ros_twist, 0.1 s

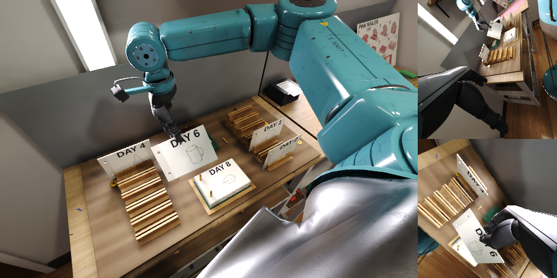R 418 -220 1028, -63 -4 -78, 77 -16 -62, 0, tips 16 42 123, 20 57 126, 4 52 124. L 361 330 1055, 0 0 -100, -49 87 0, 96, tips 15 12 123, 21 -106 124, 4 -106 125. Base. Head -42 48. Camera 117 -53 1389, 50 -45 -74, -67 -74 0

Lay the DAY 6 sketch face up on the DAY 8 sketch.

right_twist: {linear: {x: -0.078, y: -0.159, z: -0.096}, angular: {x: 0.19, y: 0.85, z: 0.07}}
right_gripper: {position: 0.000}
right_thumb: {thumb_x: 0.000, thumb_y: 0.000, thumb_z: 0.000}
right_index: {index_x: 0.000, index_y: 0.000, index_z: 0.000}
right_middle: {middle_x: 0.000, middle_y: 0.000, middle_z: 0.000}
left_twist: {linear: {x: 0.000, y: 0.000, z: 0.000}, angular: {x: 0.00, y: 0.00, z: 0.00}}
left_gripper: {position: 0.096}
left_thumb: {thumb_x: 0.000, thumb_y: 0.000, thumb_z: 0.000}
left_index: {index_x: 0.000, index_y: 0.000, index_z: 0.000}
left_middle: {middle_x: 0.000, middle_y: 0.000, middle_z: 0.000}
cmd_vel: {linear: {x: 0.000, y: 0.000}, angular: {z: 0.00}}
head: {pan: 0.00, tilt: 0.00}
